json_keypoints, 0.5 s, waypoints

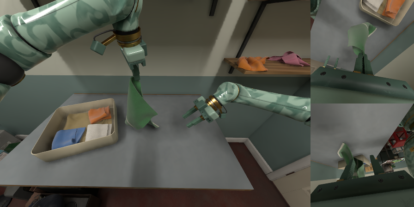R 480 -153 178, -9 70 -71, -99 -13 0, 46. L 514 70 388, 27 -1 -96, 88 42 24, 3. Base. Head 0 40. Camera 153 0 558, 77 0 -64, 0 -100 0
{"right": {"points": [491.2, -237.0, 262.7, 512.9, -148.7, 177.8, 447.6, -157.0, 178.0]}, "left": {"points": [481.8, 72.0, 503.6, 524.0, 75.2, 390.8, 504.3, 65.7, 385.4]}, "base": [0.0, 0.0, 0.000], "head": [0.001, 0.698]}

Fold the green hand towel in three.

{"right": {"points": [496.2, -210.8, 275.6, 520.5, -122.9, 190.9, 455.1, -129.7, 190.6]}, "left": {"points": [481.9, 72.0, 503.8, 523.2, 74.9, 390.7, 504.8, 66.0, 385.7]}}
